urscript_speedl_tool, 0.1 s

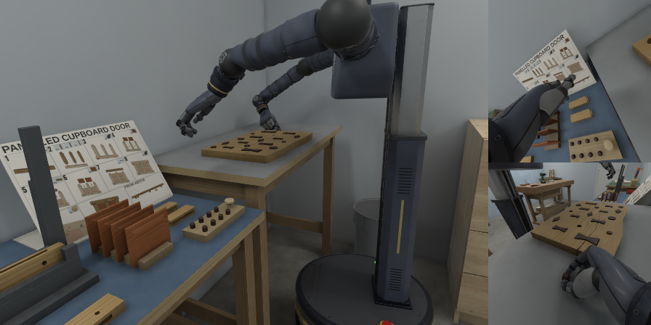R 165 278 1575, 58 79 -20, -32 -1 -95, 5, tips 16 32 124, 15 61 125, 7 44 66, -10 41 59, -21 40 53. L -122 160 864, 0 100 0, 95 0 -30, 0, tips 64 -96 80, 23 -81 105, 5 -84 111, -13 -78 106, -32 -69 91. Base. Camera 1133, -1 27 96, 100 5 0

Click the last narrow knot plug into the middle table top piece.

speedl(in_tool([0.016, -0.007, -0.012, 0.05, -0.53, 0.02]), a=5) # right
rq_move(255) # right
set_thumb([0.000, 0.000, 0.000]) # right
set_index([0.000, 0.000, 0.000]) # right
set_middle([0.000, 0.000, 0.000]) # right
set_ring([0.000, 0.000, 0.000]) # right
set_little([0.000, 0.000, 0.000]) # right
speedl(in_tool([0.000, 0.000, 0.000, 0.00, 0.00, 0.00]), a=5) # left
rq_move(255) # left
set_thumb([0.000, 0.000, 0.000]) # left
set_index([0.000, 0.000, 0.000]) # left
set_middle([0.000, 0.000, 0.000]) # left
set_ring([0.000, 0.000, 0.000]) # left
set_little([0.000, 0.000, 0.000]) # left
set_base([0.000, 0.000, 0.00])
